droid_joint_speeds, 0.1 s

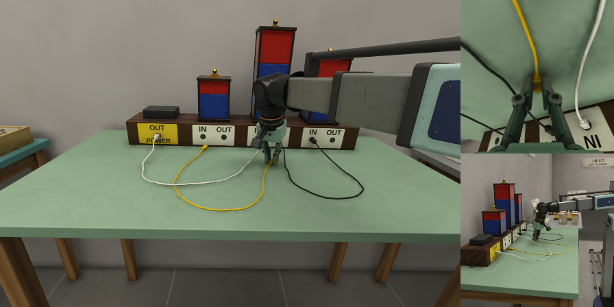R joints 67 86 97 103 -14 -76 57, 278 -660 20, -15 -25 -96, 85 -52 0, 13. Torso joints 646. Camera 430 -9 310, -3 -92 -39, -100 2 3

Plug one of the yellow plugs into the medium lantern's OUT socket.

[0.10, 0.17, -0.010, -0.011, 0.06, -0.10, -0.32, 1.00, 0.000]
